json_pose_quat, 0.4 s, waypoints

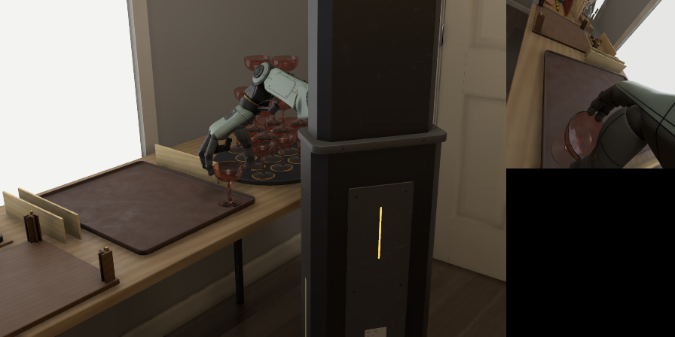R 413 189 893, 0 0 -100, 0 100 0, 83, tips 20 5 149, 30 107 150, 8 106 150, -13 49 79. Camera -1223 453 1509, 92 -19 -35, -21 -98 -3
{"arm": {"position": [0.413, 0.189, 0.893], "rotation": [0.001, 0.002, 1.000, -0.002], "gripper": 0.083, "thumb": [0.020, 0.005, 0.149], "index": [0.030, 0.107, 0.150], "middle": [0.008, 0.106, 0.150], "ring": [-0.013, 0.049, 0.079]}}

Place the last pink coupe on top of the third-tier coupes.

{"arm": {"position": [0.413, 0.189, 0.890], "gripper": 0.072, "thumb": [0.020, 0.013, 0.149], "index": [0.031, 0.102, 0.150], "middle": [0.008, 0.100, 0.150]}}
